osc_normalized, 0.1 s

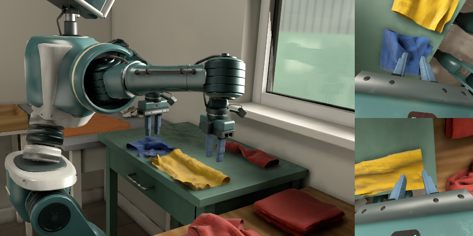R 376 -275 910, 0 0 -100, 1 -100 0, 38. L 345 48 905, 0 1 -100, -99 -13 0, 30. Base. Camera -340 -1106 1291, 55 80 -24, 83 -56 4

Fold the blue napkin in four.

[0.000, 0.000, 0.000, 0.000, 0.000, 0.000, 0.31, 0.006, -0.004, 0.007, 0.000, -0.001, 0.112, 0.45, 0.000, 0.000, 0.000]
